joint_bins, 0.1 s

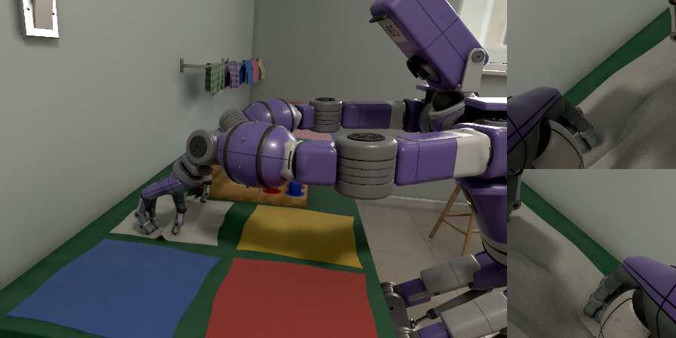R joints 125 -2 -93 43 64 -57 46, 737 61 16, 2 0 -100, 99 13 2, 36, tips 15 18 125, 21 69 125, 4 70 125, -13 70 122. L joints 124 38 -90 62 75 -50 22, 743 241 16, 2 0 -100, -99 13 -2, 34, tips 15 -21 124, 21 -69 125, 4 -71 125, -13 -68 122. Torso joints 237. Base. Camera 460 949 385, 13 -95 -29, -99 -15 6

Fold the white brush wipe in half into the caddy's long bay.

128 127 128 126 129 128 126 71 128 130 128 128 127 128 128 127 128 128 127 128 128 127 129 125 129 128 126 71 128 126 128 128 129 128 128 129 128 128 130 128 128 128 128 128
